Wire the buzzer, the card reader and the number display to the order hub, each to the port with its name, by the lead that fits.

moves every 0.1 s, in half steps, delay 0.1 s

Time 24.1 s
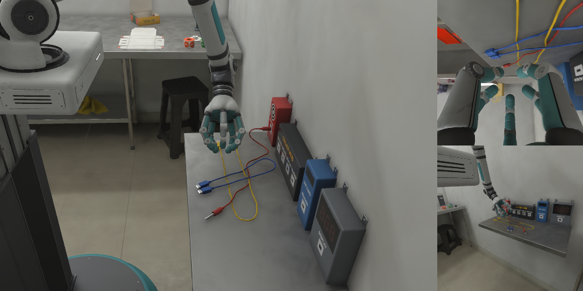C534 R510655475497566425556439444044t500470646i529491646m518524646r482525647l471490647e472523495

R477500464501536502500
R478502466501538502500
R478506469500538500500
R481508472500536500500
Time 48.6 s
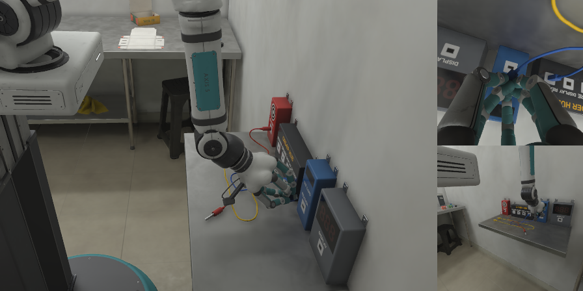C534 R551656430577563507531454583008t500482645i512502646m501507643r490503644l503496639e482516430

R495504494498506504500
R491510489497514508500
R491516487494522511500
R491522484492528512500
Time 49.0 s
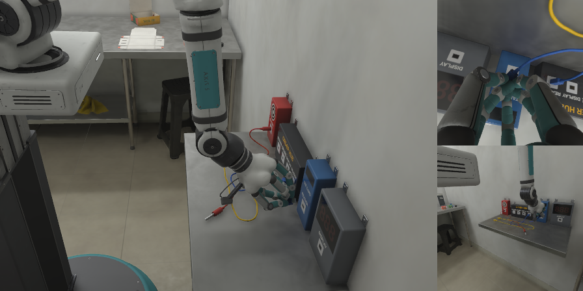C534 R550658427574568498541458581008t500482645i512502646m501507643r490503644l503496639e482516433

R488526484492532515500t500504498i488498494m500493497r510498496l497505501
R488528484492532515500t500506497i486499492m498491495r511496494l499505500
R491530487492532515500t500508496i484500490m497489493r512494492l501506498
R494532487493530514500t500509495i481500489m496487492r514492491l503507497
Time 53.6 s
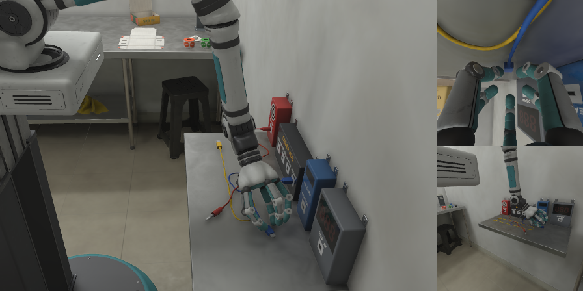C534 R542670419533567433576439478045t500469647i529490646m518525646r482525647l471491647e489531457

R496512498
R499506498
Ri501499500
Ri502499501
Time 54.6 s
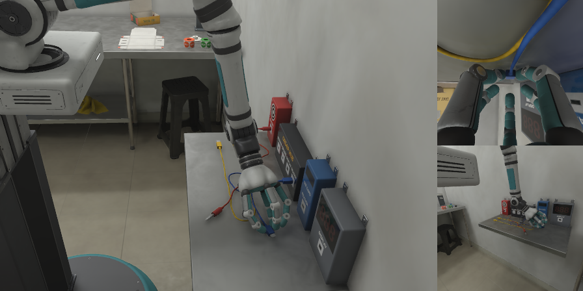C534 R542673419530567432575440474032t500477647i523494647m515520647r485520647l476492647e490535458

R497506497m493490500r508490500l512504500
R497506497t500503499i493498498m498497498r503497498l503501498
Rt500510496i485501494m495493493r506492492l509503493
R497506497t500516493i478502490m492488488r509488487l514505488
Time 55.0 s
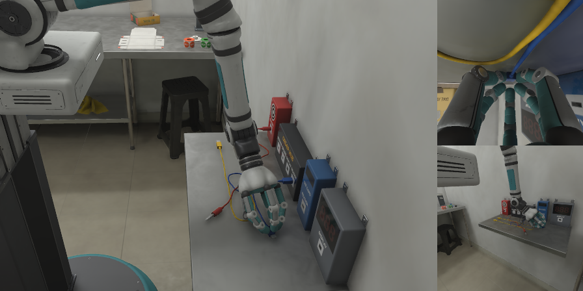C534 R542674419531567432575439474017t500479645i522497646m508512647r492511647l486495647e490535458

Rt500515492i477502487m491488489r509487488l514505489
Rt500511495i482498491m494493495r505493495l507503495
Rt500511494i481497491m493492494r505493495l506504495
Rt500512493i480496490m493491493r505492494l507505495
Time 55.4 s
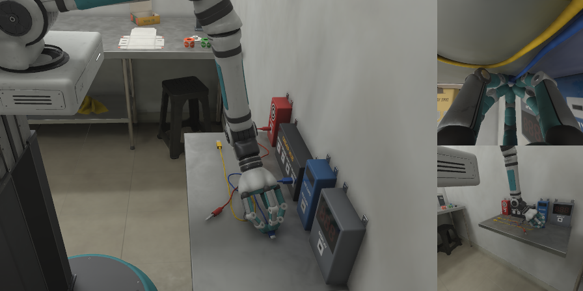C534 R541675419530567432576440475007t500484645i518503644m507509642r495507641l493495640e490536458

Rt500510495i483495492m495493495r504494496l504504497
Rt500508496i486494494m497496497r502497498l501503499
R499496498
R499474498500498500500t500510495i483495492m495493495r504494496l505504497
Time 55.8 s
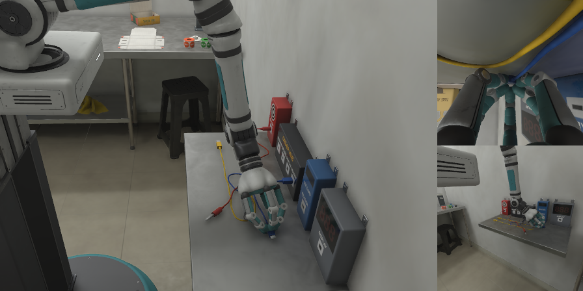C534 R541675419530567432576440475008t500484645i518503644m507509642r495507641l493495641e490536458

R500450500498492501500t500509495i485494493m496495496r503496497l503504497
R501436502500480503500
R504434502500470503500
R507444502497466503500i485493494
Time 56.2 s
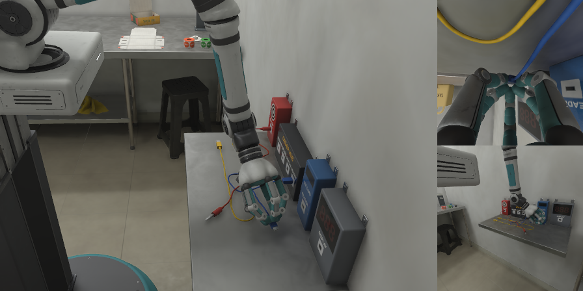C534 R542664419537567435579441483008t500483645i518503644m507508642r495507641l492495641e486523456

R507460505495464504500
R507472505498464504500
R507480505498464504500
R508488506497464503500
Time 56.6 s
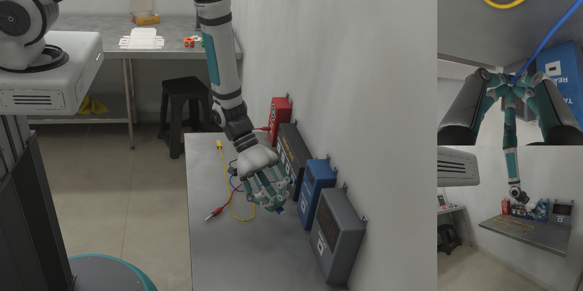C534 R544656421551567446582443507008t500483645i518503645m507508642r495507641l492495640e483515452

R509494508497464503500
R509496508497464503500
R508498506497464503500
R508498506497464503500
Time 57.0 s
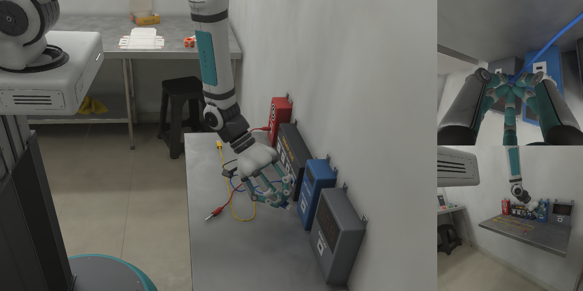C534 R547655423563567460578446531008t500483645i518503645m507508642r495507641l492495640e482514447

R509498508496464501500t500510494i485492493
R507498508496464501500
R507498508498464501500
R508498506497464500500t500511494i483492493m495494496r504495496l504504497
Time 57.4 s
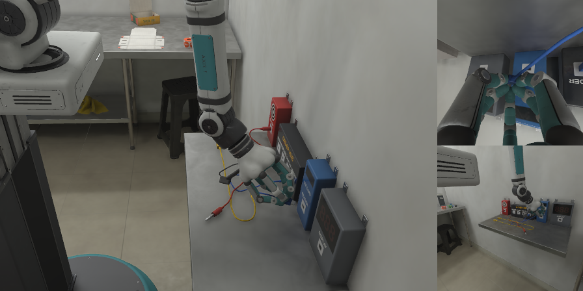C534 R549655425569567474569448550008t500483645i518503644m507508642r495507641l492495640e482513443

R508500506496464501500
R505500506496464501500t500510495i484491494m496495496r503496497l503504498
R502500506496464501500t500511494i483492493m495495495r504495496l504504497
R501502504497464500500
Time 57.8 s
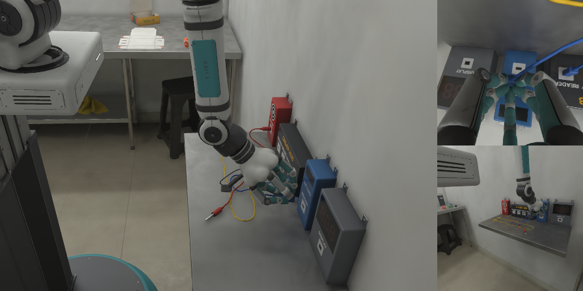C534 R551655428574567492553450569008t500483645i518502645m507508642r495507641l492495640e481514436

R500504503497464500500t500510494i484491493m496496496r503496497l503504498
R500504503497470500500t500512493i482492492m495494495r504494495l505504496
R500504500497480500500t500511494i485491494m496496497r503496497l503504498
R498502501500490500500
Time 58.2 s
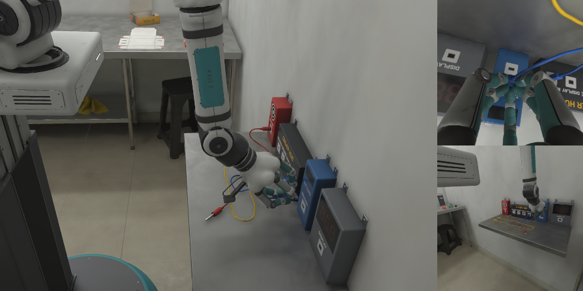C534 R552656429573567509534453581008t500483645i518502645m507508642r495507641l492495641e481515430

R498498501500496500500
hold
hold
hold
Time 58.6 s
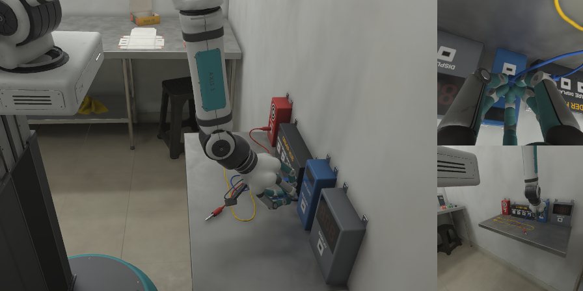C534 R552656429573568512530453583008t500483645i518502645m507508642r495507641l492495641e481515428

hold
R500510500501500502500
R502522499501502504500
R506526500500502506500
R510526502500502506500
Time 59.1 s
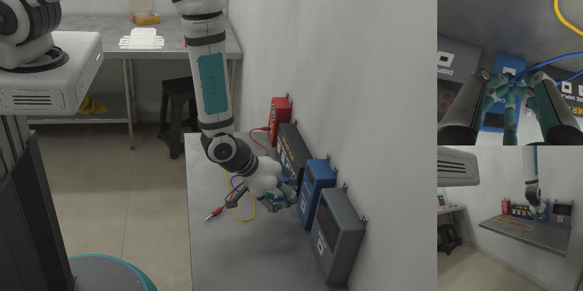C534 R553661429571570511532454583008t500483645i518502645m507508642r495507641l492495641e482519429

R511518501
R508510501500502503500
R507504499
R506502500
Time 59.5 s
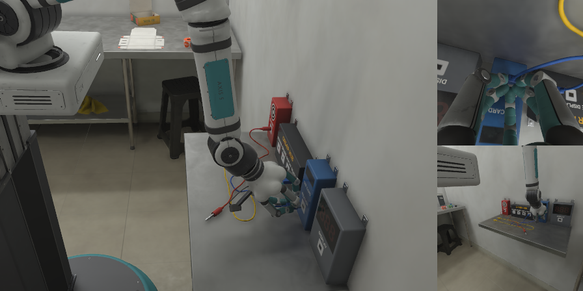C534 R555664430569571510534455582008t500483645i518502645m507508642r495507641l492495641e484521429

R506498500
R508498501t500512493i485490493
R508498501
R508498501
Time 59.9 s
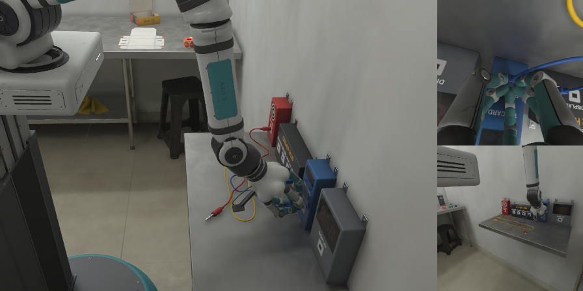C534 R557664430569571510534455582008t500483645i518502645m507508642r495507641l492495641e484522430

hold
R503498500t500513493i482490493m494494495r504494496l505504496
R503498500t500514492i480491491m493492493r505493494l507505495
Rt500515491i477492489m492490492r507491493l509506493
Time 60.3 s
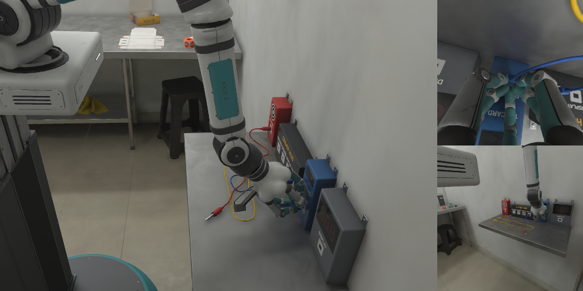C534 R558664430569571510534455582008t500483645i518502645m507508642r495507641l493495640e484522430

hold
R506498500500500494500i478491489
R508498501502500490500r506492493
R510498499502500487500
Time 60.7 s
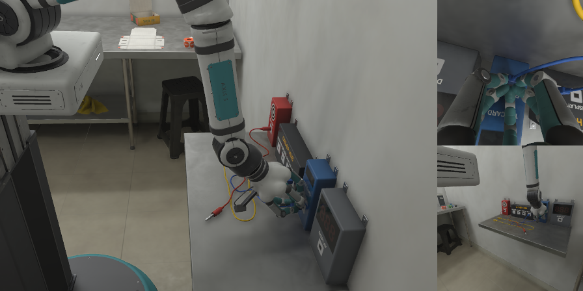C534 R558664430571570511533454582007t500483645i518502644m507508642r496506640l493495640e484522430

R513496500502500487500
R511496501501500489500
R511496501501500489500
hold
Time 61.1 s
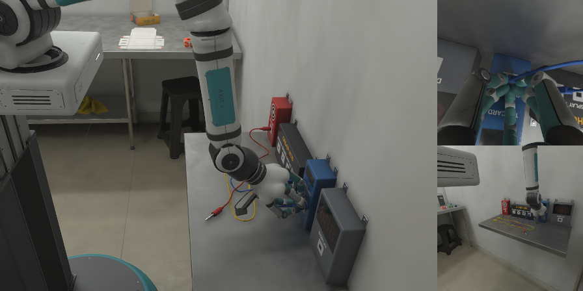C534 R559664430576565511530451582007t500483645i518502644m507508642r496506640l493494640e485525429

R513496500t500515492i478499488r506492493
R513496500499498496500
hold
hold
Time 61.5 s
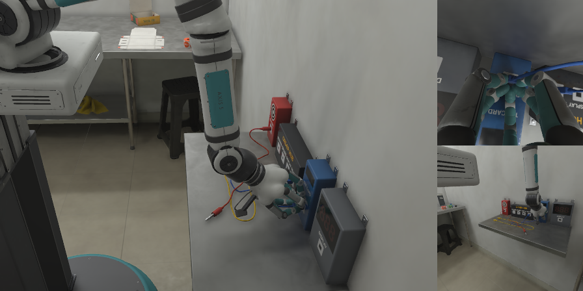C534 R559664430577563512529450582007t500483645i518503644m507508642r496506640l494494640e486526429

R503496500t500514492i479500488
R494496500t500508495i486498492m495496496r502498497l501504498
R490496498t500496500i499494499m504507502r493509504l488500504
R485496497t500488501i510491502m510515504r488517506l479497506
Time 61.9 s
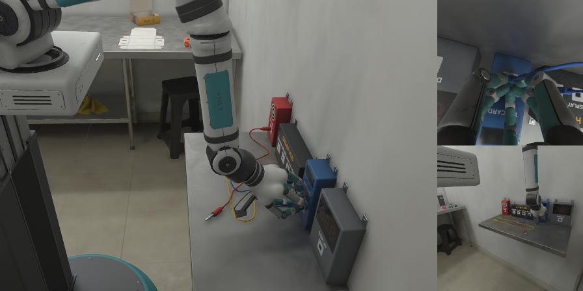C534 R559664430577562512528450582010t500482645i518503644m507509642r494508641l492495640e486526428

R479496497t500487502i511489503m511515505r489516506l480496506
R480498496t500489502i512489503l487496504
R489498496t500496501i508491502
R494500500i505493501
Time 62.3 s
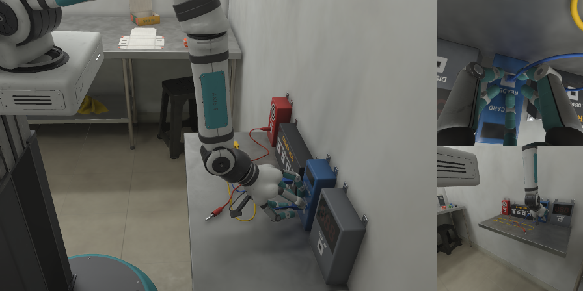C534 R555664430577562512528450582042t500469647i529491647m517523646r484523647l473491646e485525428

Rt500501499i503495500r499501500
hold
Rt500501500i500499500
R494490502500498500500t500499500i501500500m501501500r499501500l499500500
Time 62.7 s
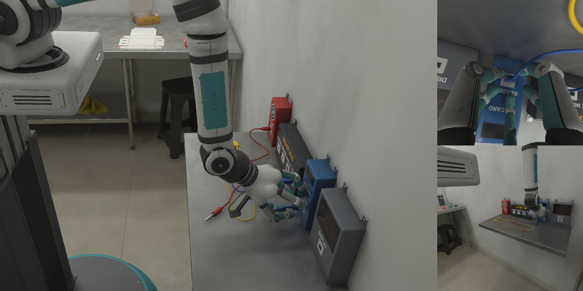C534 R555664430577562512528450582043t500470646i531487647m517524647r483524647l472491647e485525428

R488474513501490502500i500501500
R484466527503480500500i500501500
R481468540504472502500i498502500
R479476552505466503500i498502500
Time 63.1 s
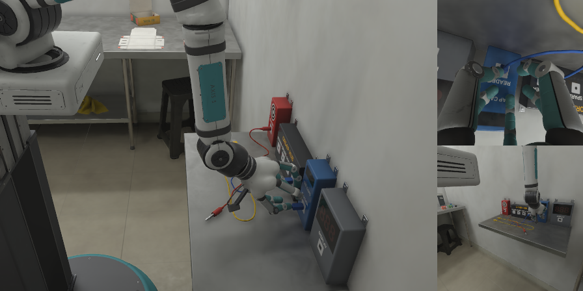C534 R553659434575562521519449584045t500469646i532488647m518525647r482524647l472491647e483521427

R477480559504464502500i498502500
R474486568503462503500
R475488575504462505500
R473492579504464505500
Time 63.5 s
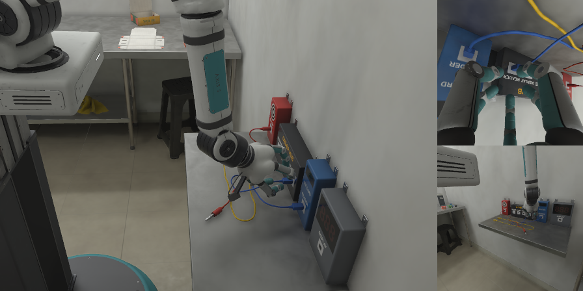C534 R547655451563564544495447584045t500469646i529490647m518525647r482524647l471491647e482516430

R471494583503464503500
R470496587503462503500
R469498590504462505500
R469498590502464506500
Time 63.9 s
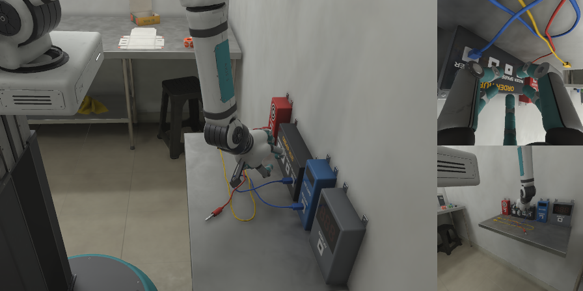C534 R540654471546564561473445579045t500469646i529490647m518525647r482524647l471491647e483516437

R469498590501464504500
R471498589501464504500
R470498584502464506500
R471498580501462504500
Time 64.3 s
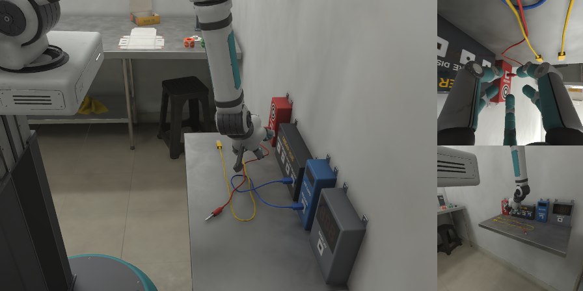C534 R533654491526565571455443569045t500469646i529490647m518525647r482524647l471491647e484517447

R473500576501462504500
R475504569501464504500
R479510561500464503500
R482516553498464504500
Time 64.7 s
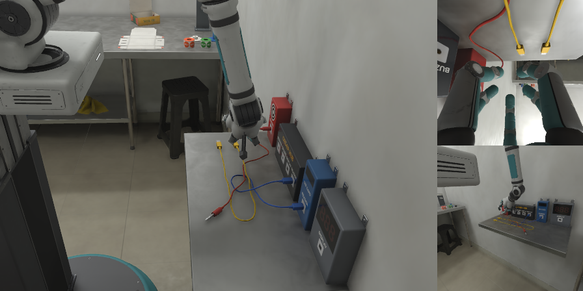C534 R527656508503566575439441554045t500469646i529490647m518525647r482524647l471491647e485521456

R486522541498464504500
R488526529498468504500
R492530518500476503500
R495526510501486502500
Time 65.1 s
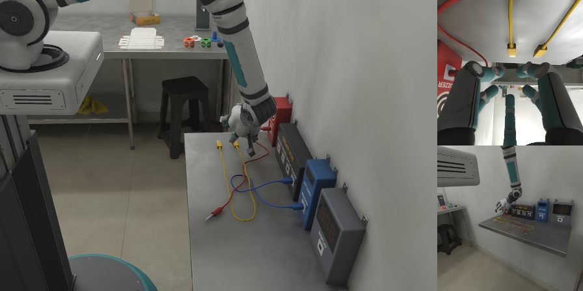C534 R525662515483567572430440539045t500469646i529490647m518525647r482524647l471491647e488530462

R497512503500494500500
hold
hold
hold
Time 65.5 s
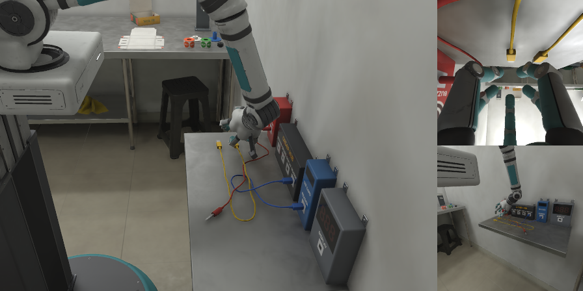C534 R524664516481567572429440537045t500469646i529490647m518525647r482524647l471491647e489532462

R499512498
R497526500501500502500
R497532500
R497532500
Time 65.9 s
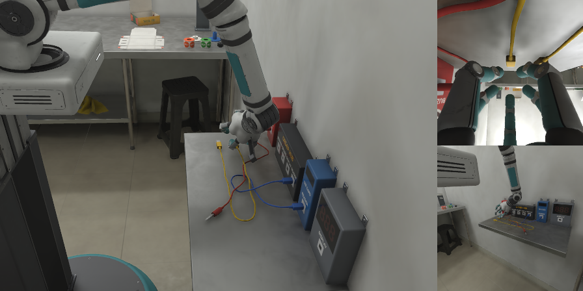C534 R524668516480566572429439536045t500469646i529490647m518525647r482524647l471491647e489535462

R499524498
R497514497
R499504498
Rt500499501
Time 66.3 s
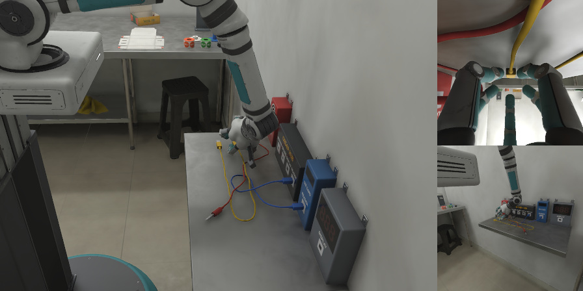C534 R524672516480566572429439536044t500471646i528492646m518525647r482524647l471491647e491540463

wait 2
R496502498t500501501i497499500m498497500r502497500l503501500
R494504500t500504501i494500500m496495500r504494500l507502500
R496506501t500507501i491501500m494492500r506492500l510503500
R497506500t500509501i490502501m493491500r507491500l511504500
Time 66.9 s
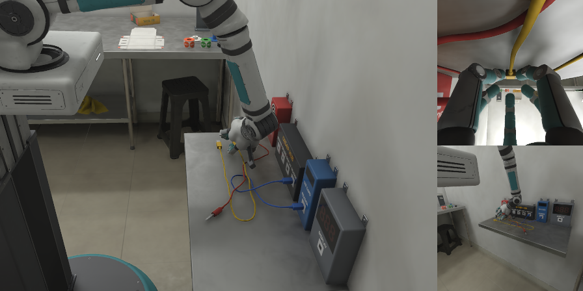C534 R524673516480567572429440537036t500475646i524494646m516522647r484521647l475492647e491540463

R496506498t500498501i502498501m493490500r507490500l512504500
R496504498t500498500i500497500m494492500
R494504500t500505497i489498495m496495495r504494495l507502495
R496504498t500511495i481501491m493490490r507490490l512504490
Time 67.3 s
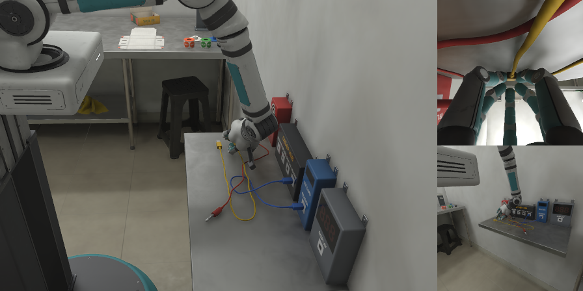C534 R524674516480567572429440536015t500480646i522498646m508511646r492511646l488496646e491541463

R496504498t500515492i476502487m491487487r510487486l515505486
Ri478501488m492490491r508489490l512505490
Ri481498490m493492493r506491493l508505494
Rl504505497
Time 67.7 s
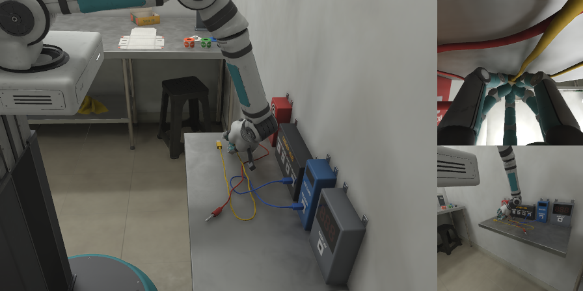C534 R524675516480566572429440536008t500483644i517503644m506508641r494507641l498496637e491542463

hold
hold
R499474493500504500500t500513493i481496490m493491492r507491492
R501448480500508500500
R509434458500518497500
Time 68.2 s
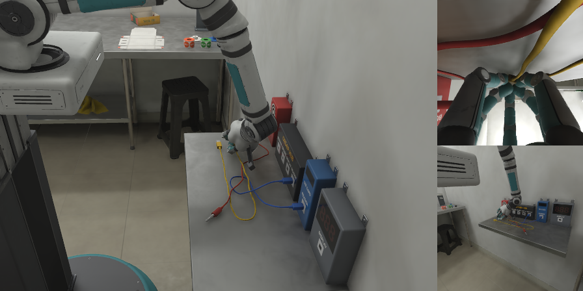C534 R524673516481567572430439537008t500483645i517503644m506508641r494507641l499497637e491540462

R512434434500530494500
R517444416500536494500
R519460409499536496500t500514492i481495490l503504498
R521472402499534496500
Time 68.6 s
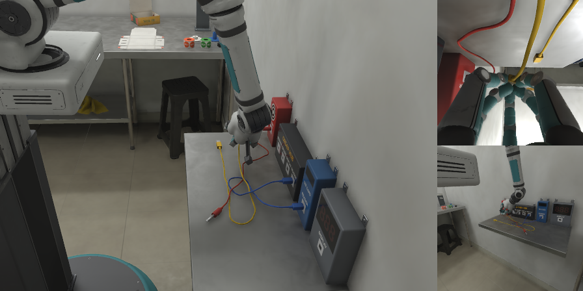C534 R527659503498567574437442551008t500483645i517503644m506508641r494507641l499497637e487524453

R522480397499534496500
R523486395499532496500
R522492397499532496500i481494490
R523496395499530496500
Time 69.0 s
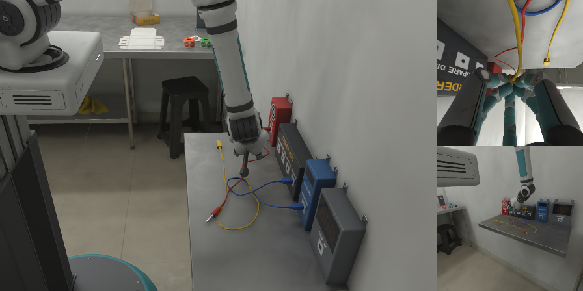C534 R534655477522567571452444568008t500483645i517503644m506508641r494507641l499497637e483517436

R523500395497530497500
R523500395497530497500
R522498397496528495500i481493490l502505498
R523500395496528495500
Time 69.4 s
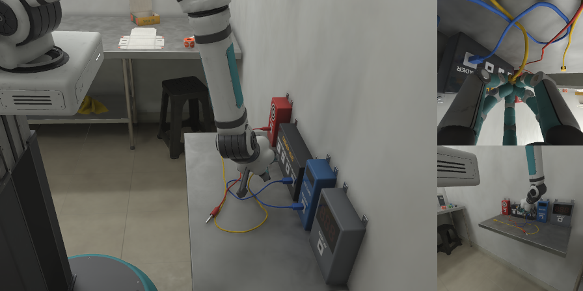C534 R539655457537567564466446577008t500483645i517503644m506508641r494507641l499497637e481517426

R523500395496530498500
R523500395496530498500
R525498397495532497500i481492490l502504498
R523500398495534497500
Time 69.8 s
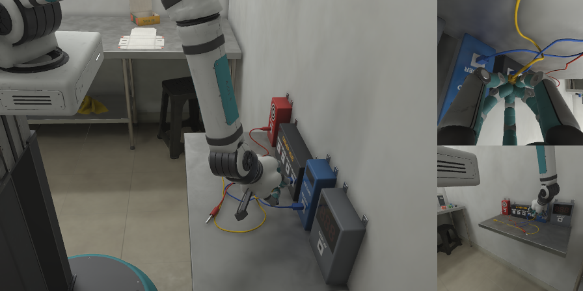C534 R545655433552568552483449584008t500483645i517502644m506508641r494507641l499497636e478518416

R523498401495536497500
R522500407496536498500
R519502415496536498500
R518502429493538498500t500513493i483490493m494492494r506493494l500504500
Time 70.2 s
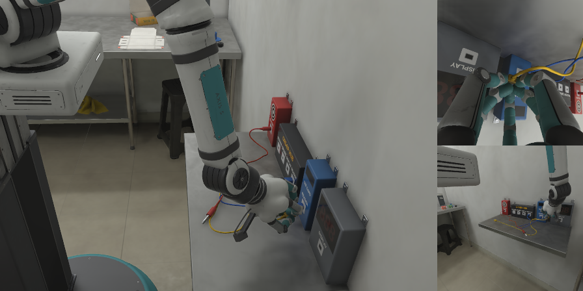C534 R551655410564568534505451587008t500482645i517502644m506508641r494507641l499497636e475519409

R513502444493538498500t500514491i481491490m493491492r508491492l502504498
R507502465494530500500
R504504480496520501500
R503502492497512500500t500512493i484490493m495493495r506494494l499503500
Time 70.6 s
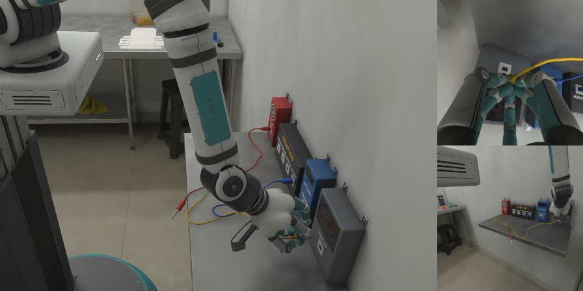C534 R554656396571569512529455585008t500482645i517502644m506508641r494507641l499496636e475519408

R499500498t500510495i488489496m497496497r504496497l496502502
hold
Rt500512493
hold
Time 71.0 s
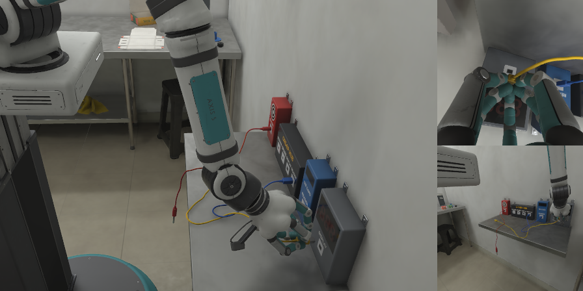C534 R554657395572569509532456584009t500482645i518502644m506508641r493507642l498496637e475520409

hold
R500496503
R498496504
hold
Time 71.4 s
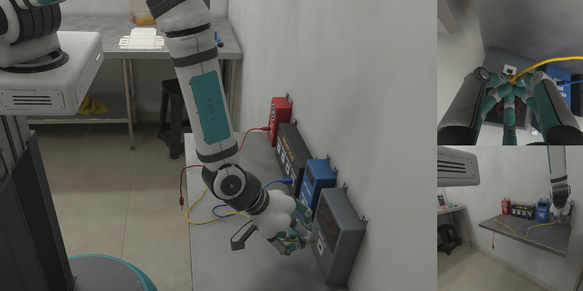C534 R555657396572569509532456584009t500482645i518502645m506508641r493507642l498496637e475519409

hold
hold
hold
hold
